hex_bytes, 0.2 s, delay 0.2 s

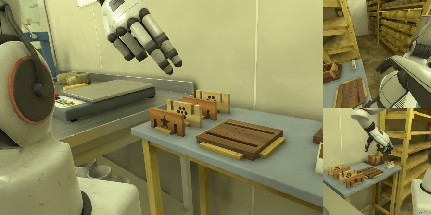R 8 45 588, 53 84 13, 9 10 -99, 119, tips 22 -3 177, 34 136 178, 9 139 178, -14 57 94, -30 55 85. Base. Camera 294, -2 28 96, 100 9 0

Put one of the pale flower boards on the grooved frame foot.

80674387578867A8E03A18018228008007D98008007D1800800800800800800800800800800
